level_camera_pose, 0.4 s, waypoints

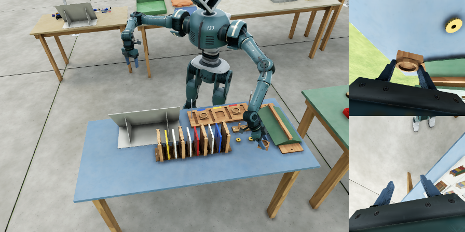R -343 892 1461, 0 100 0, 84 0 -55, 70. L 464 1111 890, 49 84 -24, 43 1 90, 57. Base. Camera 1203, -4 69 72, 100 5 0
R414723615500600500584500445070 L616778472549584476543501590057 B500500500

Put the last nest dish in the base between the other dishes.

L607766487551584482533501594047
